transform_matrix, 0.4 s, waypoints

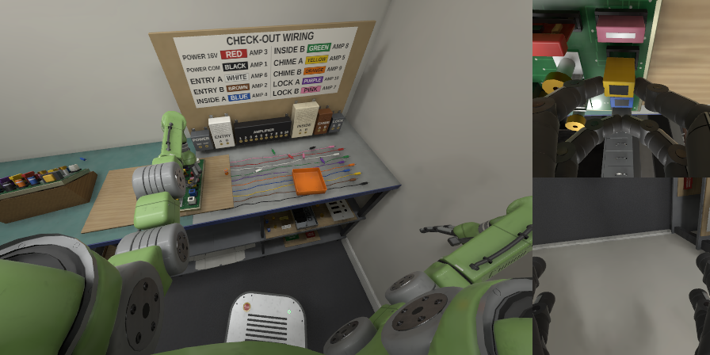R 318 -542 127, 0 0 -100, 98 20 0, 126, tips 18 -74 147, 18 74 147, -18 74 147, -18 -74 147. L 539 378 88, -40 -9 -91, 22 -98 0, 19, tips 19 15 146, 18 -20 147, -18 -4 143, -18 6 143. Base. Camera 108 8 714, 61 5 -79, 9 -100 0
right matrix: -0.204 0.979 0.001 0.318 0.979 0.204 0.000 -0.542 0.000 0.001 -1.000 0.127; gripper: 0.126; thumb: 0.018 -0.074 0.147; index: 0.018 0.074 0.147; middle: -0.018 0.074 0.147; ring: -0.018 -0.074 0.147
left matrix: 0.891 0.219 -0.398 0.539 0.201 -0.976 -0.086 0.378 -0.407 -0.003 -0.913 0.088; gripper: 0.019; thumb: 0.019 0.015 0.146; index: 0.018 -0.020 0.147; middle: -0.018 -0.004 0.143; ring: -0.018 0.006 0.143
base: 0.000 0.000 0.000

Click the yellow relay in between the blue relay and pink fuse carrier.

right matrix: -0.204 0.979 0.000 0.319 0.979 0.204 0.000 -0.542 0.000 0.000 -1.000 0.126
left matrix: 0.889 0.229 -0.397 0.538 0.211 -0.973 -0.090 0.378 -0.407 -0.003 -0.914 0.085; gripper: 0.004; thumb: 0.019 -0.012 0.132; index: 0.018 0.021 0.124; middle: -0.018 0.023 0.124; ring: -0.018 -0.022 0.125
